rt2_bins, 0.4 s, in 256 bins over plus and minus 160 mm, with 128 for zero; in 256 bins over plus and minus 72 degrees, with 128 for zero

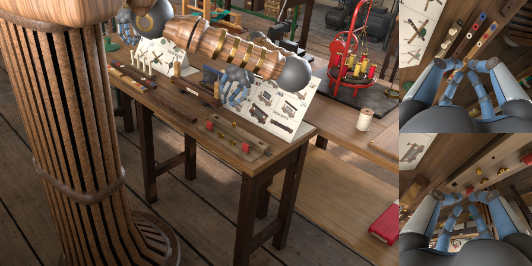R 518 -239 1018, -21 27 -94, -97 2 22, 28, tips 0 -23 179, 23 0 179, 0 24 179, -24 0 179. L 594 448 1093, 0 0 -100, -30 -95 0, 23, tips 0 22 179, 21 0 178, 0 -21 178, -21 0 178. Base. Camera -672 -1019 1821, 64 51 -57, 63 -78 1

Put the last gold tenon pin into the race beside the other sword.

0 132 82 96 138 139 120 218 128 128 128 128 128 128 128 128 128 128 128 128 128 127 128 128 128 128 224 128 128 128 128 128 128 128 128 128 128 128 128 128 128 128
